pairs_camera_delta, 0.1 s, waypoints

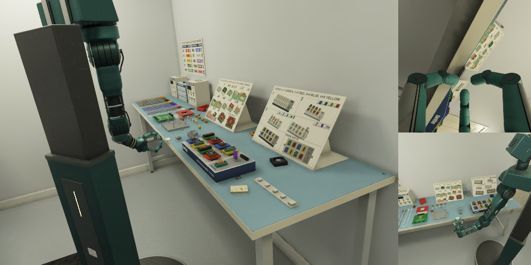R -217 38 1519, 92 -23 32, -12 -94 -32, 26, tips 0 -21 136, 18 11 137, -18 11 137. Base. Camera 509, -11 -94 -32

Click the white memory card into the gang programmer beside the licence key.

position x=+1 y=+5 z=+0 rotation rx=+0.2 ry=+0.2 rz=+0.7 grip=+1 thumb thumb_x=+0 thumb_y=+0 thumb_z=+0 index index_x=+0 index_y=+0 index_z=+0 middle middle_x=+0 middle_y=+0 middle_z=+0 | base forward=+0 left=+0 turn_left=+0.0
